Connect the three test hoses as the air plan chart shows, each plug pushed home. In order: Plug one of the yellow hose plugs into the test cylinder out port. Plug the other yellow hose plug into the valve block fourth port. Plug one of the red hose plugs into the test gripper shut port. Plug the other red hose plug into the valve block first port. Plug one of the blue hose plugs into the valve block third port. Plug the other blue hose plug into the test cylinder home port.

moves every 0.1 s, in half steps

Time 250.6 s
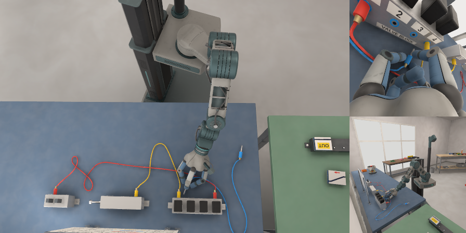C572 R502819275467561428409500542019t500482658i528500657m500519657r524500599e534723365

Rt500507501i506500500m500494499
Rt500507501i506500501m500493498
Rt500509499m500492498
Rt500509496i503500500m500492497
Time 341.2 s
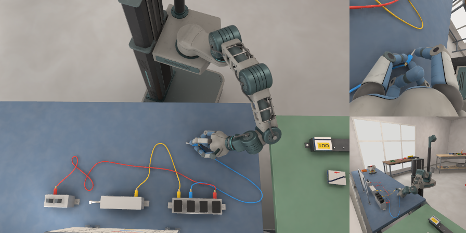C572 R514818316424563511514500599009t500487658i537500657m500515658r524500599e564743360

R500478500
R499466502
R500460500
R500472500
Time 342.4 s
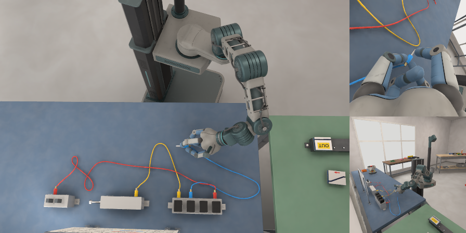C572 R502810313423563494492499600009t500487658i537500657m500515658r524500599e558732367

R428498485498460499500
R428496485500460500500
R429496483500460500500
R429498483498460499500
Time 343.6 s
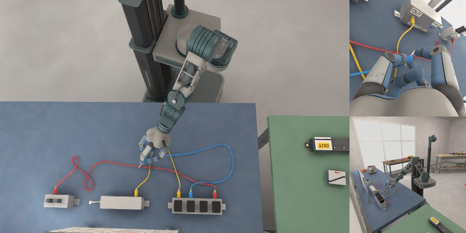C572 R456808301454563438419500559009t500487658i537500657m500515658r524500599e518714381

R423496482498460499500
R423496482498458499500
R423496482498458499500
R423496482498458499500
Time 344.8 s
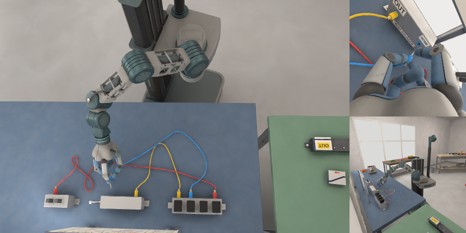C572 R419811282507564423400500491009t500487658i537500657m500515658r524500599e458735372

hold
hold
hold
hold
hold
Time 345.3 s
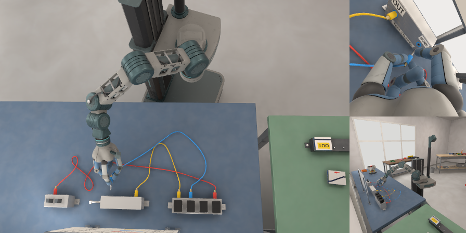C572 R419811282507564423400500491009t500487658i537500657m500515658r524500599e458736371

R501500484500498500500
R502500468
R501500470500498500500
R501498481
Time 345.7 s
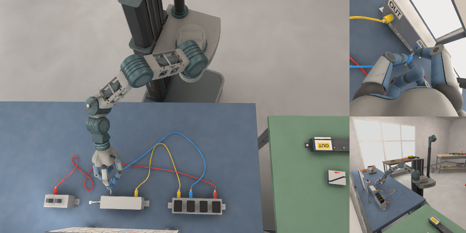C572 R419811277508564423400500490009t500487658i537500657m500515658r524500599e457738369

R499498487
R500500486
R502500487
R501500488
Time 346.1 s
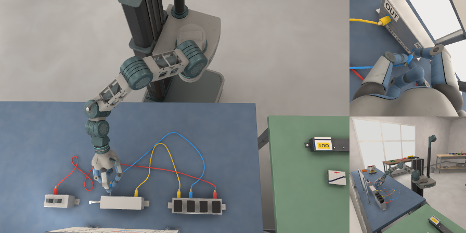C572 R419811274508564423401500490009t500487658i537500657m500515658r524500599e457739367

hold
hold
R499504497
R501510496
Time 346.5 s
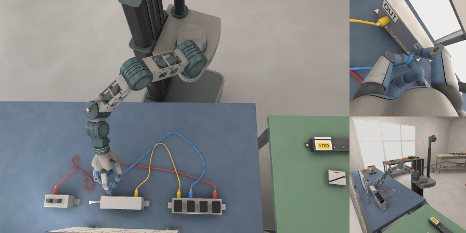C572 R419811273508564423400500490009t500487658i537500657m500515657r524500599e457740367

hold
hold
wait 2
Rt500502499
R500502500500504500500
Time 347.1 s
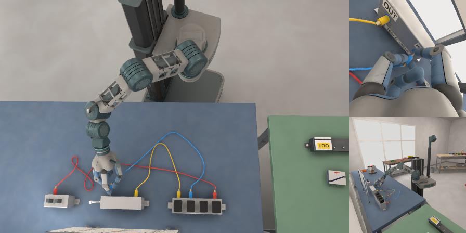C572 R419812273508563423400500490008t500487658i537500657m500514657r524500599e456740366

Rt500503499
R503502499500504500500
R501504498498506499500
Rt500502499m500499500
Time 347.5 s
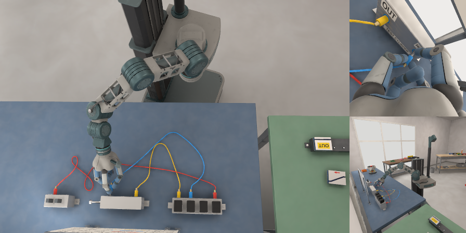C572 R419812273505563422400500494008t500488658i537500657m500515657r524500599e458739366

R500502500500504500500
R500504500500506500500
hold
R501502498500504500500
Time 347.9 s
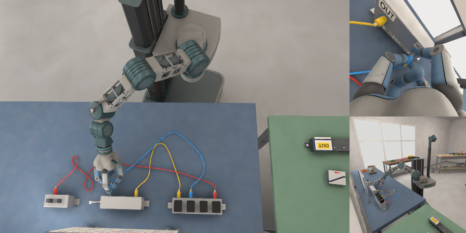C572 R419812273503562422400500497009t500488658i537500657m500515658r524500599e460739366

R500504500500506500500
hold
R500504500500504500500
R500504500500506500500
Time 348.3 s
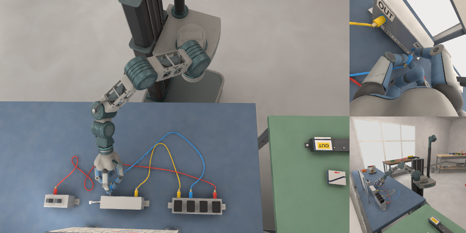C572 R419812273500562422400500500009t500488658i537500657m500515658r524500599e461738366

R502504501
R501506506
R499508509
R499508512
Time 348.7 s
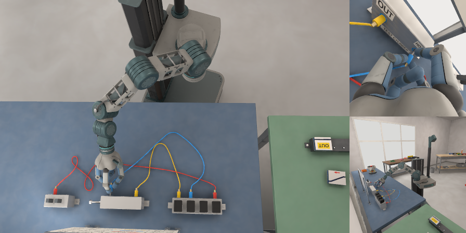C572 R419813274498562421400500502010t500487658i537500657m500516658r524500599e462737367

R500506510
hold
hold
Rt500502499
Rm500498499
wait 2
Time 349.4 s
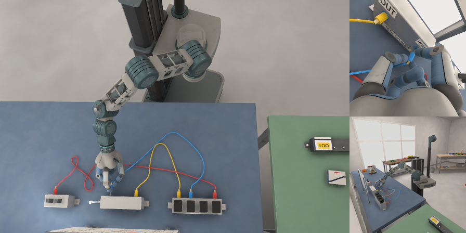C572 R419813275499562422400500502010t500488658i537500657m500517658r524500599e462737367

R499500502t500503499
R499498504
R500498507
R500498507
Rt500499500
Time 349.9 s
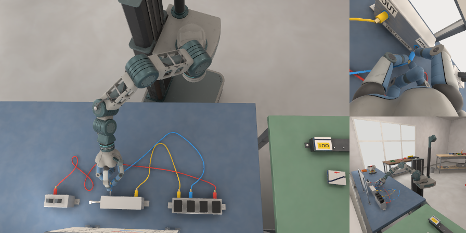C572 R419813276498562422400500502008t500489658i537500657m500516658r524500599e462737368

R502498501
hold
hold
hold
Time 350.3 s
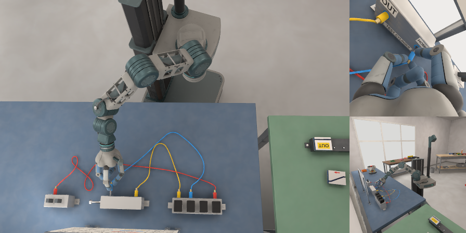C572 R419813276499562422400500502009t500488658i537500657m500515658r524500599e462737368

hold
hold
Rt500501499
hold
hold
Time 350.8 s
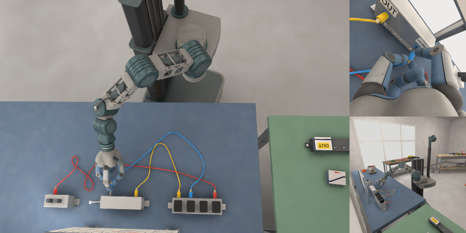C572 R419813276499562422400500502008t500488657i537500657m500515658r524500599e462737368

Rt500505499i486500500m500492499
Rt500507499m500489499
Rt500508500i488500500m500489499
R500500500t500508499m500487498
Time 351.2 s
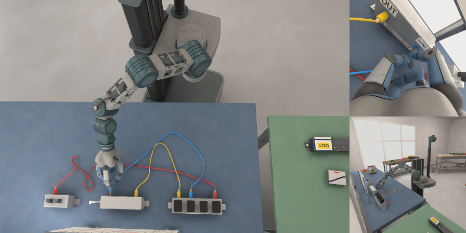C572 R419813277498562422400500502004t500491659i524500658m500514661r524500599e462737368

Rt500508497m500483493
Rt500507495m500481490
Rt500507492m500481489
Rt500504492
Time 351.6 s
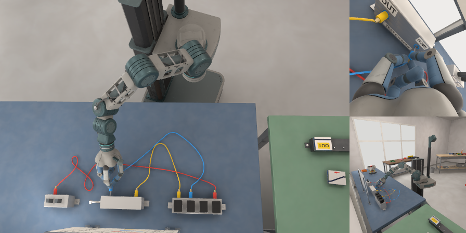C572 R419813277498562422400500502003t500489658i522500658m500511660r524500599e462737368

hold
R502500501500500500500
hold
hold
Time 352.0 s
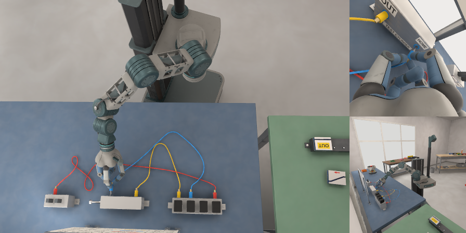C572 R419813277498562422400500503003t500486656i522500658m500508659r524500599e462737368

R498494499
R497492498
hold
R501498498
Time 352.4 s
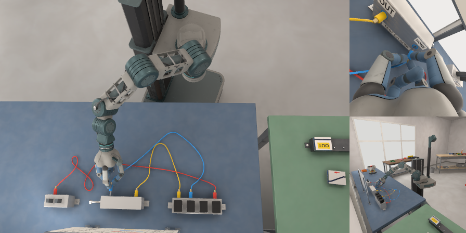C572 R419812276498562422400500503003t500486656i522500658m500508659r524500599e462736368

R501498496
R501498491
R502500489
R501500488
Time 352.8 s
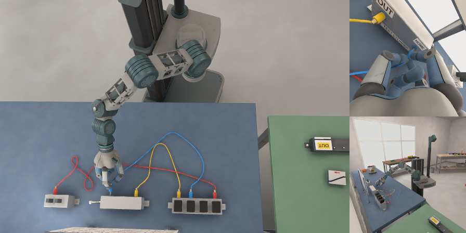C572 R418812275498562422400500503003t500486656i522500658m500508659r524500599e462737368

R503498485
R504498483t500508503
Rt500515501
Rt500516499
